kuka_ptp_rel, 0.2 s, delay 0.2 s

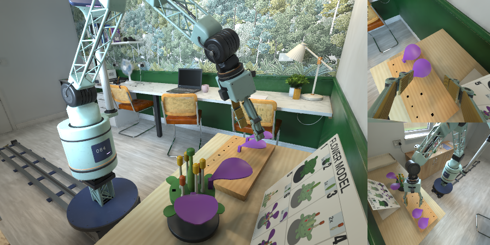R joints -4 40 88 28 39 -63, 963 160 184, 25 32 -91, 73 -68 -3, 106. Torso joints 31. Camera 1133 -546 493, -53 76 -37, 83 56 -4

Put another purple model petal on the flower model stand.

PTP_REL {A1 -1.24, A2 1.13, A3 0.95, A4 0.80, A5 -3.13, A6 1.92}
